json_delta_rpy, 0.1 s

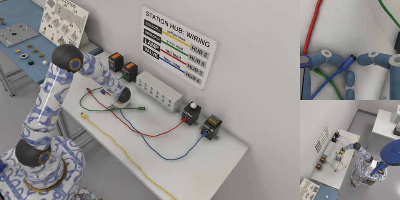R 544 113 10, 32 49 -81, 94 -13 30, 29, tips 0 -22 133, 19 11 132, -20 12 133. Base. Camera -17 -563 970, 53 43 -73, 68 -73 6

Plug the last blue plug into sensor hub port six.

{"arm": {"position": {"x": -0.9, "y": 0.5, "z": -1.1}, "grip": 0.15, "thumb": {"thumb_x": 0.0, "thumb_y": 2.0, "thumb_z": 0.0}, "index": {"index_x": -2.0, "index_y": -1.0, "index_z": 0.0}, "middle": {"middle_x": 2.0, "middle_y": -2.0, "middle_z": 0.0}}}
